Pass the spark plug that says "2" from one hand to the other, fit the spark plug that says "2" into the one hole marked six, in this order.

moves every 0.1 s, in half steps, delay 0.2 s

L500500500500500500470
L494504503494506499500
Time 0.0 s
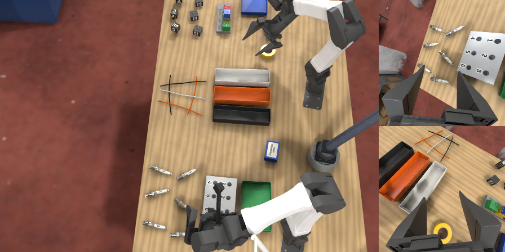C561 R547863536436574478439469573075 L495863382459577549589546503075

L483508510486518499500
L470512515476526498500
L464514521472532499500
L464516523472534499500
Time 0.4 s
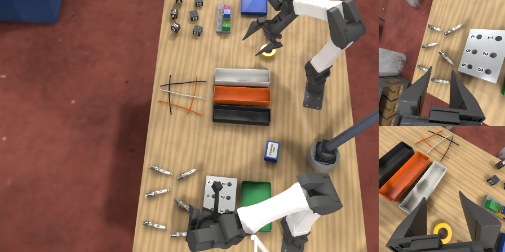C561 R547863536436574478439469573075 L492864383464580547589545491045

L462520520472534499500
L462522520472534499500
L464522523472534499500
L462522522470534499500
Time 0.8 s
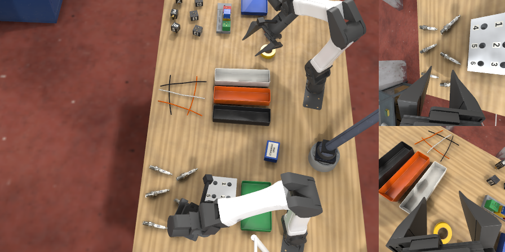C561 R547863536436574478439469573075 L485867387474588539583541464045

L460522522470532499500
L460524522470534499500
L462524522472534497500
L462524522472534499500
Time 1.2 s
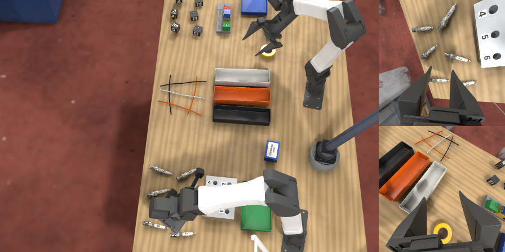C561 R547863536436574478439469573075 L478871392481594527572532439045

L460526522470534499500
L461526524470534499500
L464526523470534499500
L466526523472534499500
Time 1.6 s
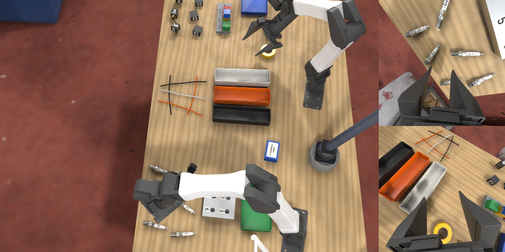C561 R547863536436574478439469573075 L470874396485598513557519420045

L466528523472534499500
L464526523472532501500
L466526523472532501500
L472520521476528502500
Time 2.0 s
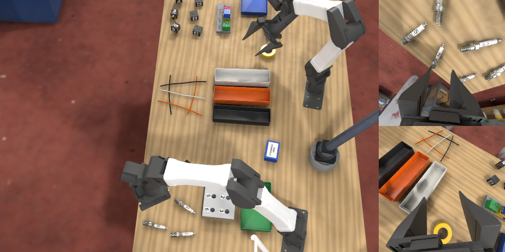C561 R547863536436574478439469573075 L463878400486599498538504407045

L478518518480524502500
L485512511486516501500
L491510505
hold
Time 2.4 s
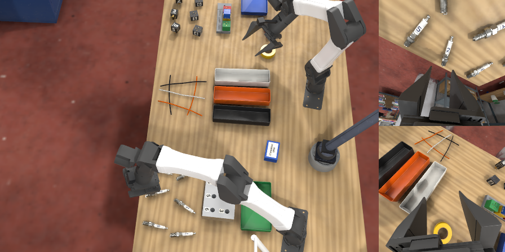C561 R547863536436574478439469573075 L459881403484598488523492403045

hold
L497508492498500504500
L500512484
L506528484498500502500
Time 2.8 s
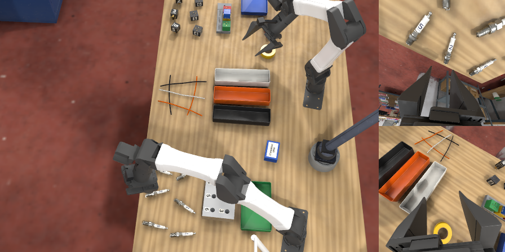C561 R547863536436574478439469573075 L459882402485598487524491403045

L510540483
L501532486
L499522488
L497510490
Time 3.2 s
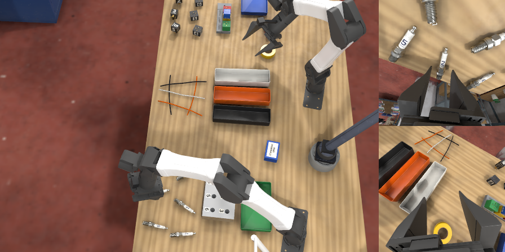C561 R547863536436574478439469573075 L460890401485598487523491403045

hold
L503518488496500496460
L499516490496500498460
L499514490496500498460
L499516488496500498476
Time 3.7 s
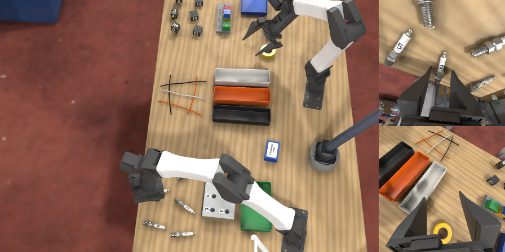C561 R547863536436574478439469573075 L460889402484598488523492403034

hold
hold
L499516490
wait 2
R476494474508492505470 L499480494500496498500
R451488447515482508500 L498446498504492498500
R435486423521476512500 L500430496512482505500
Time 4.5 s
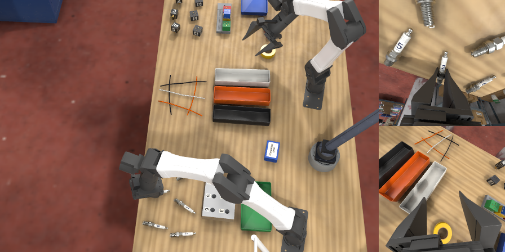C561 R546863536436574478439469573073 L460889401484598488524492403018

R432488415523474512500 L503436492519474512500
R431486407523472514500 L514456485521468508500
R431480407521472516500 L514470485522466506500
R433480403520472518500 L513478487522466506500
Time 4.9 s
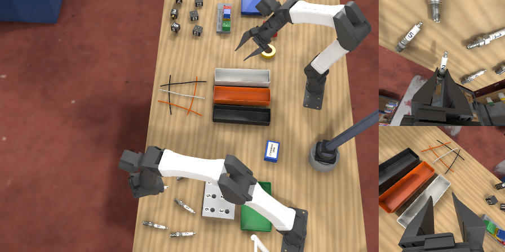C561 R533860521435572476431456557045 L461879400482598493535499406018

R433480401520472518500 L515478487522466506500
R434478399522474520500 L515476487523466506500
R436474399522476520500 L515478487523466506500
R438476397522476522500 L513480489522466506500
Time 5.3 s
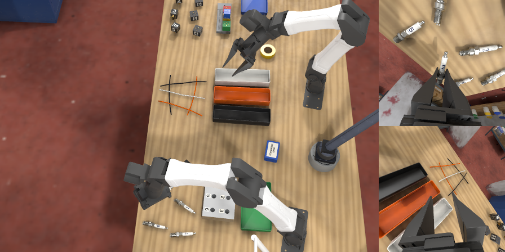C561 R521857501433568472427442536045 L464878398482598501555511417018

R440480396520476522500 L513482489522466506500
R442484392520476522500 L511480489522466506500
R443486390522478522500 L513480487522464506500
R445488390522480522500 L509478487521466508500
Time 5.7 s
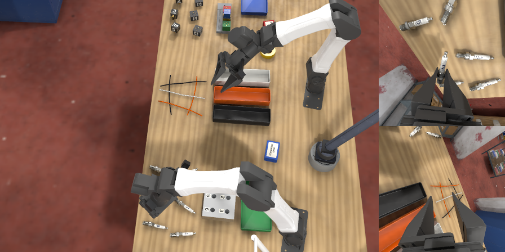C561 R511854481429563469431430515045 L468877395479597509572521434018

R445488388520480524500 L511480487521466508500
R447490386520480524500 L509480489523466506500
R449492386520482524500 L513484489522466504500
R451496385520482522500 L513484487522466506500
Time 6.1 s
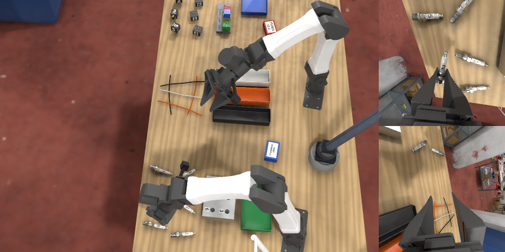C561 R501853460425558467440420496045 L470876392474595515584530455018

R453500385520482524500 L513484487522466506500
R453500385520482524500 L511482487522466506500
R453502383520484524500 L509482487522466506500
R455502381518484524500 L511482487522466506500
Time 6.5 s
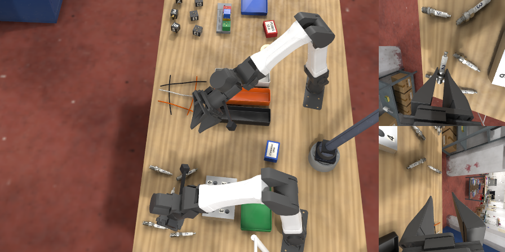C561 R493853439422552465453414478045 L473875390469593520591535479018

R459504383518482524500 L511484487522466506500
R461508390518482524500 L509484489522468506500
R462510396518484524500 L509484489520470506500
R468510412516486520500 L507484491516474506500
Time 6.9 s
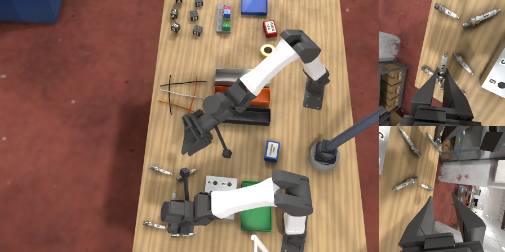C561 R485853417419545462469412463045 L476874387463590524593537505018

R475508431513490515500 L505486492514480505500
R486508460 L500488496
R494512483
hold
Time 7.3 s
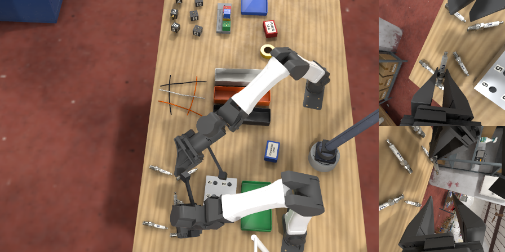C561 R479853402417538458484413453045 L478873385459588525590537522018

hold
R501536468504492498500
R502556440506484497500 L498488500
R499568428506484497500
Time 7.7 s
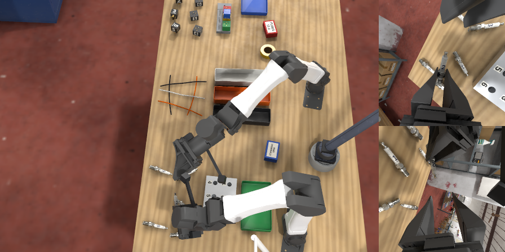C561 R479854399418537457485413453045 L478874385459588525590536522018

R495564433504486496500
R489552449504494496500
R483538464502500498500
R490526479
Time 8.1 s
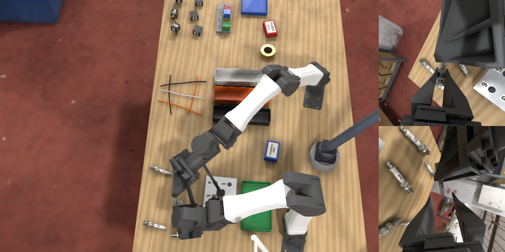C561 R477863388422539452488414451045 L478873385459588525590536522018

R497520490
hold
hold
R502520498502500496460
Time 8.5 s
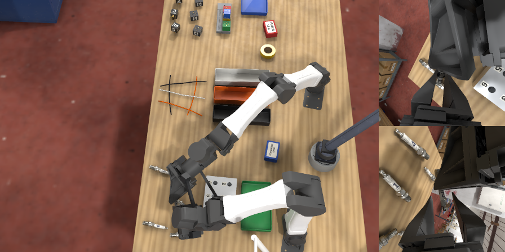C561 R476864385421538452489414451045 L478873385459588525590536522018

R502520498504500496460
R502520496504500496461
hold
R502522498
hold
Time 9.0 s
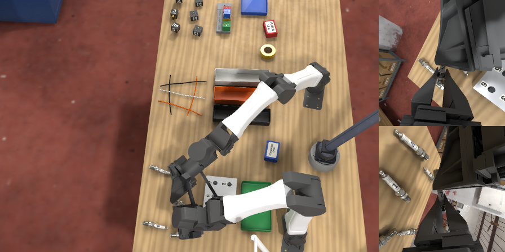C561 R476864385421538452488414451009 L478874385459588525590536522018

hold
hold
L496488502503498506527
hold
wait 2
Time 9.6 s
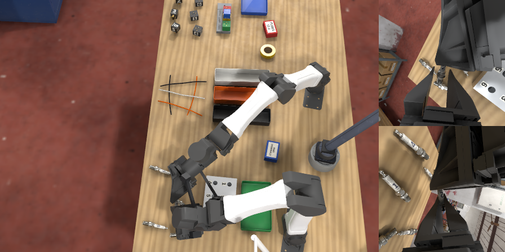C561 R476864385421538452489414451009 L478873385458587525590537523045

L505476488
L517448468
R508506497506496503500 L521436452502500500500
R519476492509488511500 L503440448500498498500
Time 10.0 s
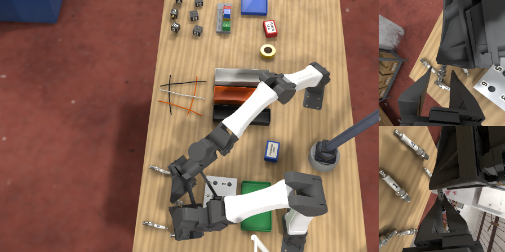C561 R476864385421538452489414451009 L479871382458587525590537524045

R529460493516482520500 L492458461
R535452493520478524500
R537442490520476526500 L498496496502500498500
R535432487517476530500 L500500500
